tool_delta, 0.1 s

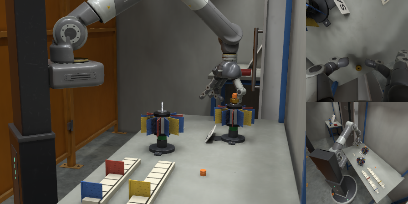R 316 332 1658, -1 100 0, -64 0 77, 41, tips 0 -33 158, 30 119 162, 0 31 160, -30 120 162. Base. Camera 1296, 0 20 98, 100 0 0

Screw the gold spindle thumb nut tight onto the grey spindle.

R450507517501499488501t500501500i500506494m500500500r500505495 B500500500
